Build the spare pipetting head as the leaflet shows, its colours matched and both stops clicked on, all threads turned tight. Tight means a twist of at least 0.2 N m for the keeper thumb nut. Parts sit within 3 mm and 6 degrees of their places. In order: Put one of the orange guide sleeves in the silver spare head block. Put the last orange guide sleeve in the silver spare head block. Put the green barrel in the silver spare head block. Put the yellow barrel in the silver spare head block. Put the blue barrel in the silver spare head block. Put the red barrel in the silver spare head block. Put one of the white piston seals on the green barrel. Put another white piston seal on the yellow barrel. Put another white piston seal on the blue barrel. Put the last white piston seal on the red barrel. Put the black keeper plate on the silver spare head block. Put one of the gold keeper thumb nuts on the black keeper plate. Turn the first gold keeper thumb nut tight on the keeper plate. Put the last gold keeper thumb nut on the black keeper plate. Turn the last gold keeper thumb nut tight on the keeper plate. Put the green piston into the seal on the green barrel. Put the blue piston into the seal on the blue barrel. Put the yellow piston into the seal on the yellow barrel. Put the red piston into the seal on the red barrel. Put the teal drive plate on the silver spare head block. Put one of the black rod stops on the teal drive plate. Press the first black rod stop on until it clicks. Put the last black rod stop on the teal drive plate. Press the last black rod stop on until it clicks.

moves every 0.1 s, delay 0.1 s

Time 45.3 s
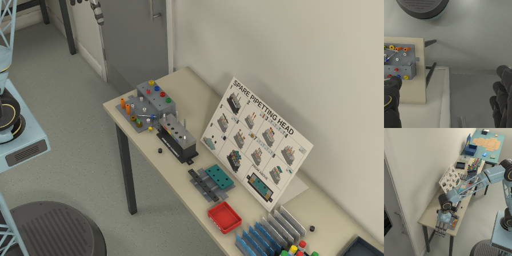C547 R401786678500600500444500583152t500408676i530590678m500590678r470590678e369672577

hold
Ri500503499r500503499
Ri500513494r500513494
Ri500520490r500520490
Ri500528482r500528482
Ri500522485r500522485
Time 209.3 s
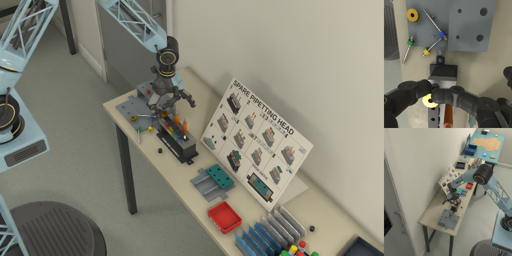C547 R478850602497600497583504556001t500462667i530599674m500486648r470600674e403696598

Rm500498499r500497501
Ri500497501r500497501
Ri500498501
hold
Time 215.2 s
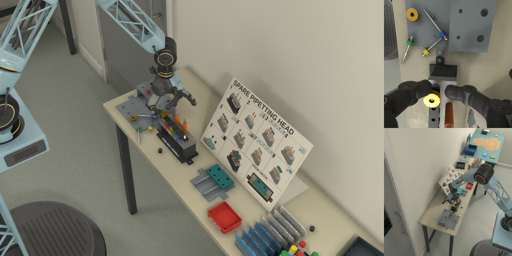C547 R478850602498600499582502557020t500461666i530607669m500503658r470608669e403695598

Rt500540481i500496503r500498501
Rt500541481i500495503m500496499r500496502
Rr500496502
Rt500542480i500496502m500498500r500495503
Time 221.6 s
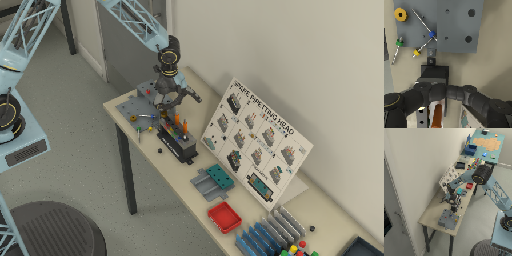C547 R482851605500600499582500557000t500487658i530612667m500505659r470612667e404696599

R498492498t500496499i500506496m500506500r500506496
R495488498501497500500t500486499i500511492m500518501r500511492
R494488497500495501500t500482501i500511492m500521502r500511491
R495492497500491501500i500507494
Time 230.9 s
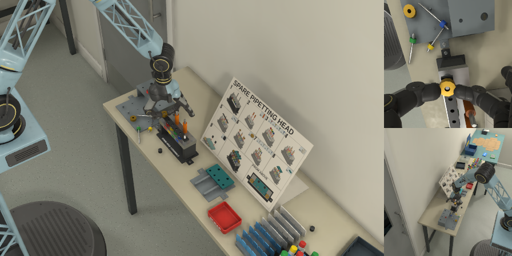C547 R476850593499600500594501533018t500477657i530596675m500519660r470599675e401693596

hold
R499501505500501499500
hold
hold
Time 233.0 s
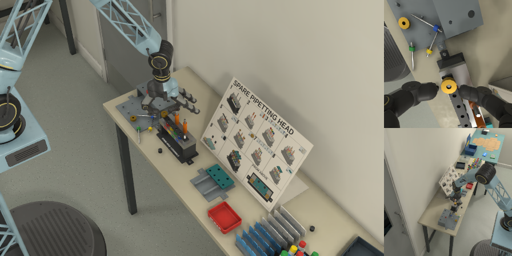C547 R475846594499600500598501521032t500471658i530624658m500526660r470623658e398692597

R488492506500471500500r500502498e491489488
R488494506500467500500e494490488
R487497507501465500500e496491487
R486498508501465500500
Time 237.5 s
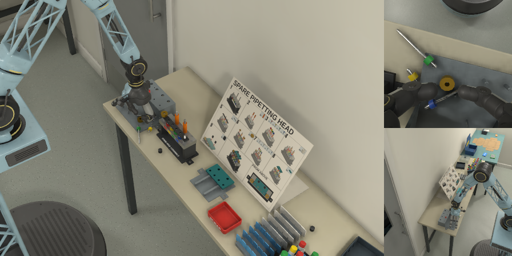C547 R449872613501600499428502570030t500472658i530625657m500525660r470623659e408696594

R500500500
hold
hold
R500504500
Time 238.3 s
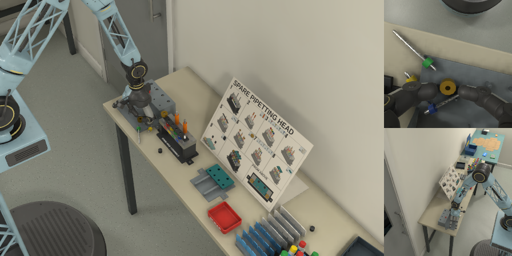C547 R449875613501600499429502570030t500472658i530625657m500525660r470623659e410698595

R500502500
hold
hold
Rt500503500m500497500r500502498
Rt500504500m500495500
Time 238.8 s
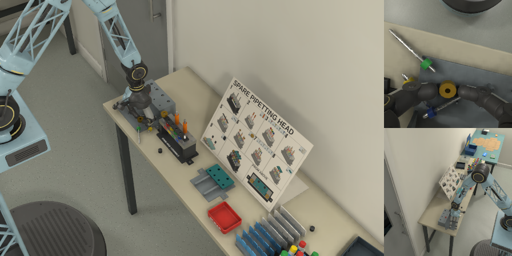C547 R449876613501600499429502570030t500472658i530625657m500525660r470623659e411699595

Rt500504500
Rt500504500m500495500
Rt500500499m500500501
Rt500500499i500499501m500497499r500502498
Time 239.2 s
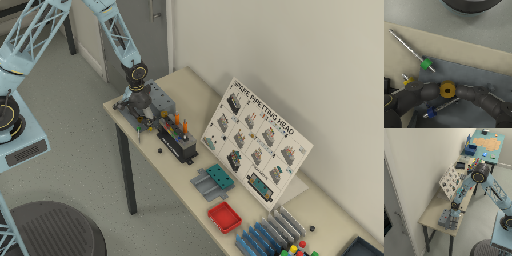C547 R449876613501600499429502570022t500476658i530625657m500521660r470622660e411699595

Rt500502498i500494505m500494497r500499501
Rt500504497i500493506m500491495r500494504
R500498500t500504498i500492506r500492506
R500494500t500506498i500492506m500492497r500492506
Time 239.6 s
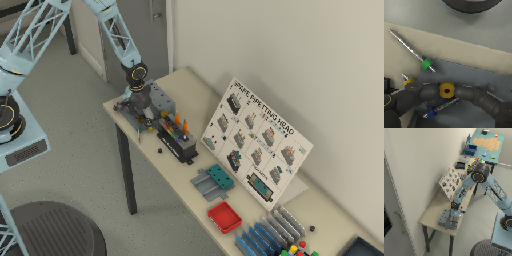C547 R449876613501600499429502570021t500475657i530620661m500519659r470618663e411699595

R500487500i500492506r500492506
R500479500i500492505r500492505e483486497
R500467500i500492505r500492505e475479493
R500456500i500492505r500492505e469473486
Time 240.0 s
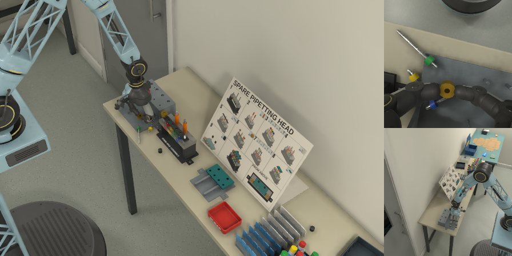C547 R449870613501600499429501570020t500476658i530610668m500519660r470608669e408696594

R501448499i500492505r500492504e466470479
R502446497i500492505r500494503
R507449492499502500500i500491504r500496502
R516456484499504500500i500493503r500495502
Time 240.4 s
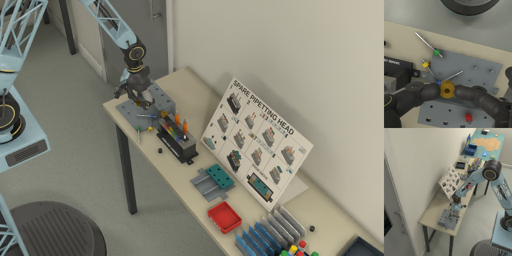C547 R450850612502600499429502570020t500476658i530601673m500519660r470600674e394685587

R524466477500512501500
R529477473500522501500
R532486470500530501500
R535492466500532500500
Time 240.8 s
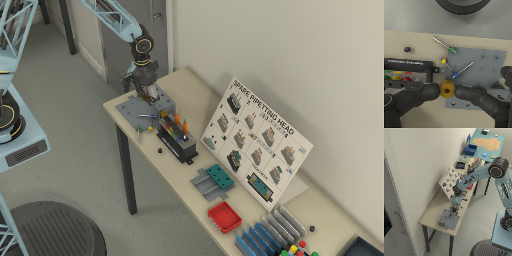C547 R459837603501600499445501584020t500476658i530596676m500519660r470595676e389679578

R538497462500531500500
R539499461500530500500
R540500462500529500500e521511502
R540500462500529499500
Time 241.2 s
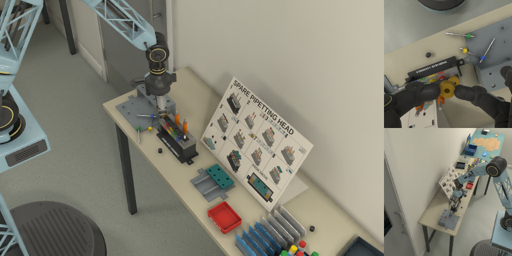C547 R474836588500600499486501599020t500476658i530595676m500519660r470595676e395682577

R540501461500529499500
R539502461500530500500
R535508465500527500500
R528517472500521500500
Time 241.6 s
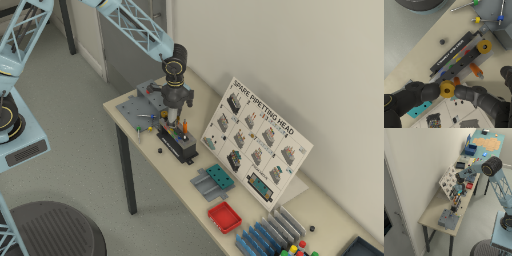C547 R489836572499600500527500596020t500476658i530595676m500519660r470595676e404687577

R518523482500513499500
R510523491500506499500
R503516497
R500508500
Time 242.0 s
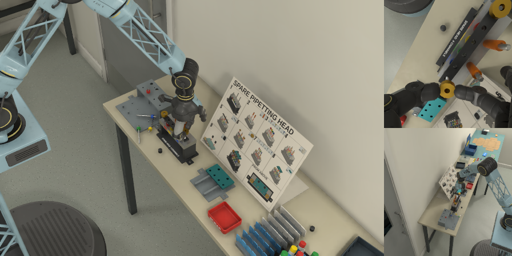C547 R496845566499600500542500591020t500476658i530595676m500519660r470595676e414694576

hold
hold
hold
R499500501498500501500
R498501501497500502500e500505513
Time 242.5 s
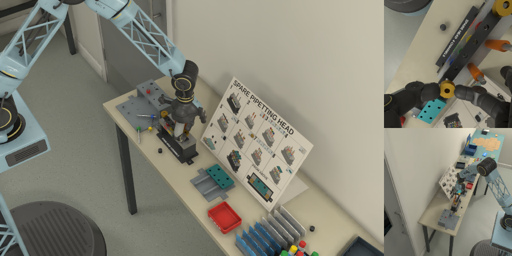C547 R496846566500600500542500591020t500476658i530595676m500519660r470595676e415695577

R499503501497500502500
R500505500497500501500
R500506499
R500506500
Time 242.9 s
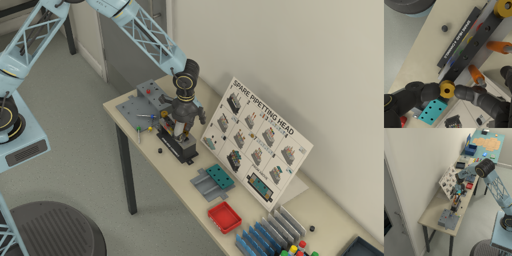C547 R496847566498600496542504591020t500476658i530595676m500519660r470595676e416697581

hold
R500501500
hold
hold
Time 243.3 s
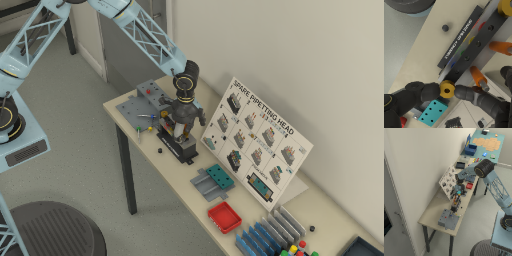C547 R495849566498600495542505591020t500476658i530595676m500519660r470595676e417698581

R500500499503503499500
R500500499504509498500
R500500499504526497500
R500501499501542499500
R500501499500553500500
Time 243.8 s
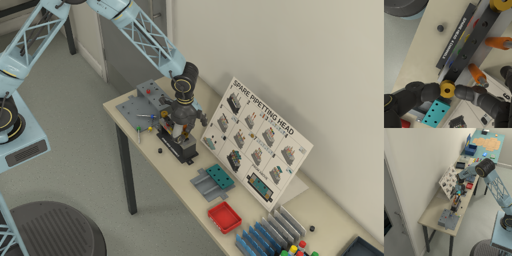C547 R495849566500600499555501583020t500476657i530595676m500520660r470595676e416697580

R500501500500555500500e497510528
R500501499500555499500
R500501499500554500500
R500501499500553500500e498513528
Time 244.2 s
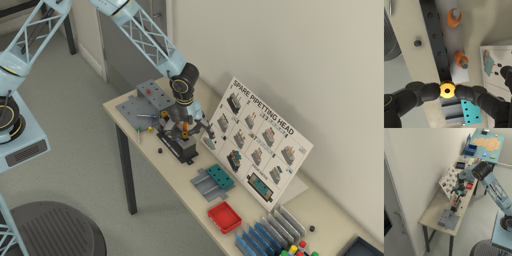C547 R495849565500600500597500524020t500477657i530595676m500520660r470595676e415700590

R500501499500550500500
R500501500500534500500
R500501500500515500500
hold
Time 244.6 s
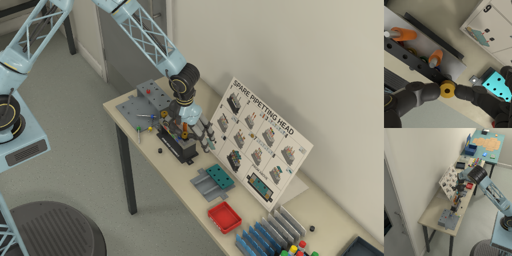C547 R495849565500600500592500460020t500477657i530595676m500520660r470595676e414704599

hold
Rt500503499m500493497
Rt500501500m500497499
Rt500499500m500500501
Rm500501500
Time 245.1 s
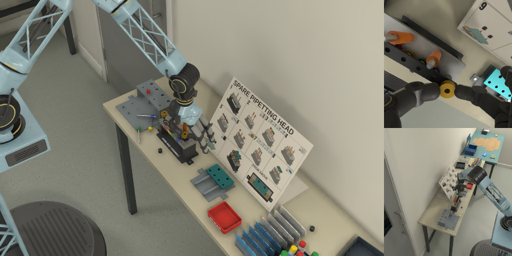C547 R495849565500600500591500458022t500475657i530595676m500520660r470595676e414705600

Rt500499500m500501500
Rt500499500
Rt500498500m500502500
Rt500498500
Rt500498500
hold
R500499499t500500501i500513493m500501499r500513493
R500496500i500520489m500501500r500520489
R500492500m500501500r500520488
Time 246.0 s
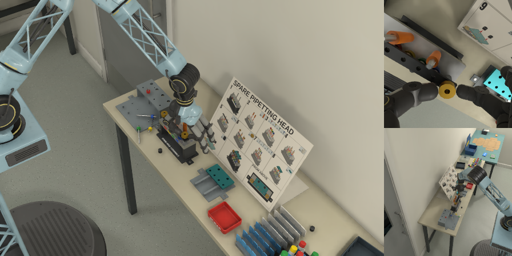C547 R495849565500600500591500458027t500473657i530597675m500523660r470597675e414705600

R500489500500501500500t500501500i500515490r500517488
R500489500i500511491r500511491
R500493500i500509493r500508493
hold
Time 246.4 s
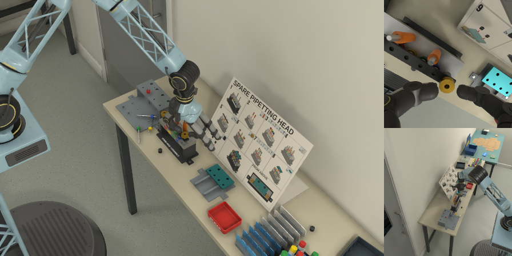C547 R496845565500600500590500457027t500473658i530619662m500524660r470620661e413703599

Ri500503498
Rr500501499
hold
R501500500500499500500t500503500i500501499m500497500r500501500
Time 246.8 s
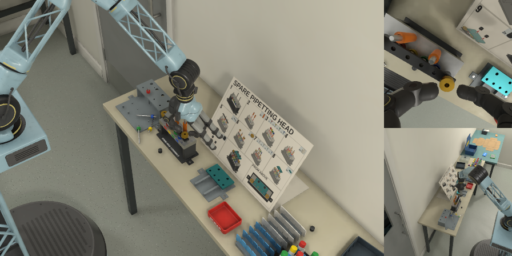C547 R495845565500600500590500457027t500474658i530623658m500524660r470624657e412703599

R504500498500496500500t500505500m500495500
R509500495500491500500m500495500
R514500492500486500500t500504500m500495500
R518500491500482500500t500503500m500495500
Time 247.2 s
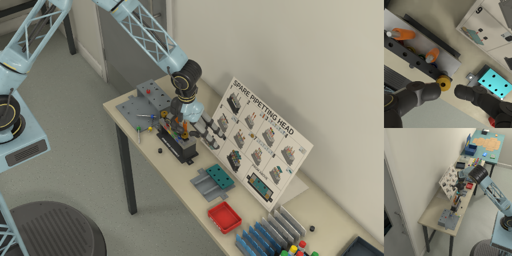C547 R498845564500600500594500465018t500478658i530623659m500519660r470625657e413703598

R519500491500481500500t500503500m500495500e514505488
R519501491500481500500t500503500m500495500e514506488
R517503491500482500500t500504500m500495500e513506488
R513508493501485500500t500504500m500495500e512507490
